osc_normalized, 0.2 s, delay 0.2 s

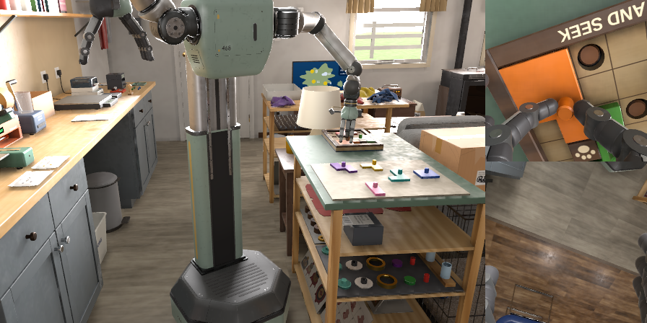R 430 -505 1295, 0 0 -100, 0 100 0, 126, tips 0 -75 145, 23 74 147, 0 74 147, -23 74 147. L 74 613 836, 2 -5 -100, -64 76 -5, 13, tips 0 16 145, 23 -78 145, 0 -15 147, -23 -78 145. Base. Camera 1422 -739 1365, -82 47 -33, 50 86 -2

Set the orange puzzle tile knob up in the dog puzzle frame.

[0.000, 0.000, 0.000, 0.000, 0.000, 0.000, -1.00, 0.000, 0.000, 0.000, 0.000, 0.000, 0.000, 0.000, 0.000, 0.000, 0.000, 0.000, 0.000, 0.002, -0.003, 0.002, 0.000, 0.000, 0.000, 0.71, 0.000, 0.040, -0.005, 0.000, -0.032, -0.017, 0.000, -0.037, -0.004, 0.000, -0.034, -0.019, 0.000, 0.000, 0.000]
